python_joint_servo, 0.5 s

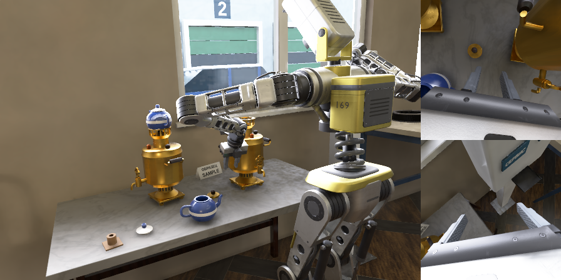R joints -10 77 48 122 -111 107 45, 360 -484 462, 49 -29 -83, -52 -86 -1, 110. L joints 76 56 -107 123 -139 62 75, 411 198 163, 41 -5 -91, -12 -99 0, 42. Torso joints 454. Base. Camera -643 836 565, 87 -45 -22, -47 -88 -6
right.servo_j([-0.178, 1.344, 0.838, 2.134, -1.936, 1.863, 0.793])
right.gripper.move(0.110)
left.servo_j([1.320, 0.979, -1.871, 2.142, -2.421, 1.087, 1.317])
left.gripper.move(0.042)
torso.move(0.454)
base.move(0.000, 0.000, 0.000)

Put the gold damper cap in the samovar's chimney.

left.servo_j([1.199, 0.955, -1.888, 1.801, -2.418, 0.823, 1.173])
